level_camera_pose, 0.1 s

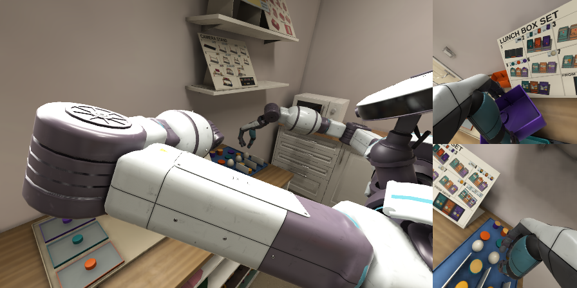R 217 475 1081, 1 100 0, -77 1 64, 17, tips 22 39 153, 34 77 154, 9 77 154. L -119 471 657, 0 100 1, 99 0 -13, 94, tips 22 -1 154, 34 -116 155, 10 -115 155. Base. Camera 628, 3 41 91, 100 -7 0
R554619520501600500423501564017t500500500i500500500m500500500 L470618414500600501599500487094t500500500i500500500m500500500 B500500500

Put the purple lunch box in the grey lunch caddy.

Ri499500500 L484617422500600500600500507079t501477501i499510501m500512499
